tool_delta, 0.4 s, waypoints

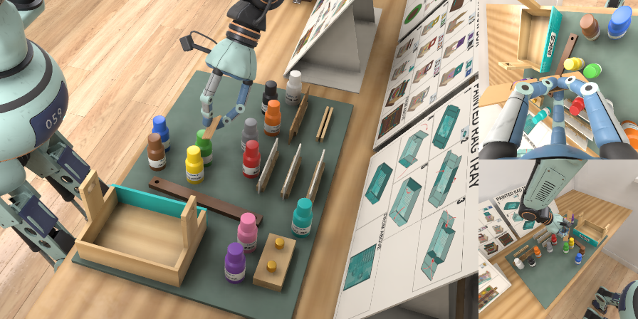R -40 663 750, -35 80 -49, 47 60 65, 2, tips 0 -9 146, 7 3 145, -9 6 147. Base. Camera 821, 1 72 70, 100 -2 0

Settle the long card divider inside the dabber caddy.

R552509494526508455498t500501499i498501499m503497498 B500500500
